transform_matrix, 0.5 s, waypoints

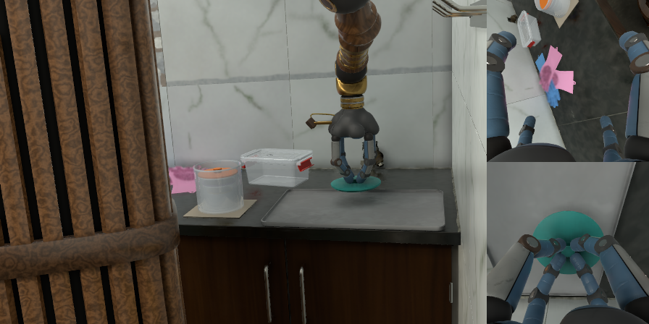R 325 -679 78, 1 0 -100, 32 -95 1, 18, tips 0 -18 179, 19 0 179, 0 19 178, -19 0 178. L 584 113 293, 4 -73 -68, -91 26 -32, 195, tips 0 110 179, 110 0 179, 0 -110 179, -110 0 179. Base. Camera -1054 -153 456, 96 -16 -21, -18 -98 -8
right matrix: 0.947 0.320 0.006 0.325 0.320 -0.947 -0.004 -0.679 0.004 0.006 -1.000 0.078; gripper: 0.018; thumb: 0.000 -0.018 0.179; index: 0.019 0.000 0.179; middle: 0.000 0.019 0.178; ring: -0.019 0.000 0.178
left matrix: -0.413 -0.910 0.035 0.584 -0.633 0.259 -0.729 0.113 0.655 -0.324 -0.683 0.293; gripper: 0.195; thumb: 0.000 0.110 0.179; index: 0.110 0.000 0.179; middle: 0.000 -0.110 0.179; ring: -0.110 0.000 0.179
base: 0.000 0.000 0.000

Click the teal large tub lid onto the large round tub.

right matrix: 0.947 0.321 0.003 0.382 0.321 -0.947 0.003 -0.510 0.004 -0.002 -1.000 0.160; gripper: 0.003; thumb: 0.000 -0.011 0.175; index: 0.008 0.000 0.172; middle: 0.000 0.008 0.173; ring: -0.008 0.000 0.172
left matrix: -0.413 -0.910 0.036 0.584 -0.633 0.258 -0.730 0.114 0.655 -0.325 -0.683 0.293
